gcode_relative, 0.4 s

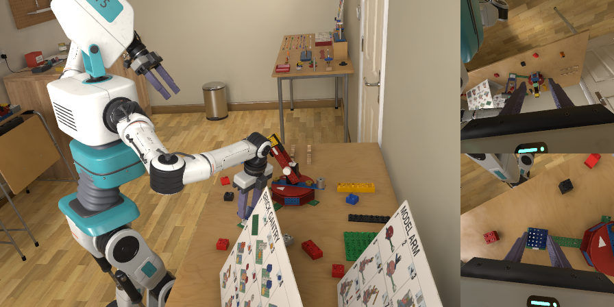R 272 -477 856, -1 27 -96, 100 5 0, 51. L 323 -39 1163, 27 -54 -80, 89 46 -1, 60. Base. Camera -475 -1376 1607, 56 72 -42, 75 -65 -10

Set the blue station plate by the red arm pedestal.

T1 G91 G1 X0.0 Y-5.9 Z-17.4 A-0.1 B0.0 C1.2 S40.8
